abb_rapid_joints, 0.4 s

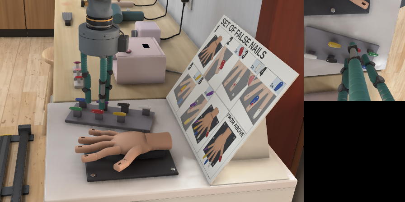R joints 1 73 61 81 -12 44 54, 334 -425 70, 0 1 -100, -64 76 1, 40. Torso joints 795. Camera -639 -332 574, 86 -21 -46, -21 -98 6
MoveAbsJ [1.1,73.3,61.5,80.9,-11.6,44.1,54.1], vmax, fine, tool0;
g_MoveTo 40.3;
Set_torso [794.7];

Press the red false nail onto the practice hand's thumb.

MoveAbsJ [-0.2,73.9,64.1,81.0,-11.3,41.0,56.1], vmax, fine, tool0;
g_MoveTo 33.8;
